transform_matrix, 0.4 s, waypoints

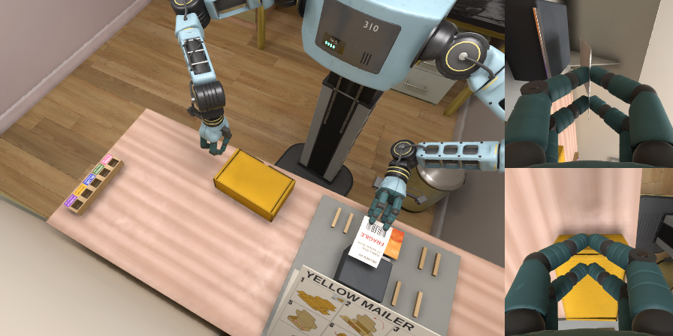R 456 -193 141, 3 0 -100, -100 -6 -3, 0, tips 19 -7 131, 19 6 130, -19 5 130, -19 -8 130. L 382 312 158, 97 17 -16, 16 2 99, 0, tips 19 6 128, 19 -4 128, -19 -5 128, -19 5 129. Base. Camera 776 195 911, -38 -29 -88, -61 79 0
right matrix: 0.062 -0.998 0.031 0.456 -0.998 -0.062 0.000 -0.193 0.002 -0.031 -1.000 0.141; gripper: 0.000; thumb: 0.019 -0.007 0.131; index: 0.019 0.006 0.130; middle: -0.019 0.005 0.130; ring: -0.019 -0.008 0.130
left matrix: -0.170 0.155 0.973 0.382 0.985 0.025 0.168 0.312 0.002 0.988 -0.157 0.158; gripper: 0.000; thumb: 0.019 0.006 0.128; index: 0.019 -0.004 0.128; middle: -0.019 -0.005 0.128; ring: -0.019 0.005 0.129
base: 0.000 0.000 0.000

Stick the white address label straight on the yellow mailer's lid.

right matrix: 0.062 -0.998 0.031 0.457 -0.998 -0.062 0.001 -0.193 0.001 -0.031 -1.000 0.141; thumb: 0.019 -0.004 0.129; index: 0.019 0.003 0.128; middle: -0.019 0.002 0.129; ring: -0.019 -0.005 0.129
left matrix: -0.130 0.184 0.974 0.399 0.992 0.021 0.128 0.155 0.003 0.983 -0.186 0.160; thumb: 0.019 -0.012 0.117; index: 0.019 0.024 0.106; middle: -0.019 0.024 0.106; ring: -0.019 -0.025 0.106
